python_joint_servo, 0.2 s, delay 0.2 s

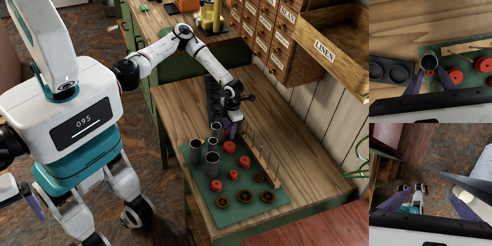R joints -1 123 34 117 -45 99 -126, 300 -310 396, -1 0 -100, -22 -97 0, 128. L joints 81 100 -106 101 -93 66 -115, 288 563 30, -1 0 -100, 89 -45 -1, 49. Torso joints 309. Base. Camera 852 -265 1128, -49 48 -72, 71 70 -2
right.servo_j([-0.024, 2.155, 0.600, 2.033, -0.786, 1.733, -2.194])
right.gripper.move(0.128)
left.servo_j([1.417, 1.739, -1.846, 1.758, -1.631, 1.154, -2.006])
left.gripper.move(0.049)
torso.move(0.309)
base.move(0.000, 0.000, 0.000)

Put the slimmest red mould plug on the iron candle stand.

left.servo_j([1.416, 1.742, -1.846, 1.763, -1.634, 1.152, -2.002])
left.gripper.move(0.027)
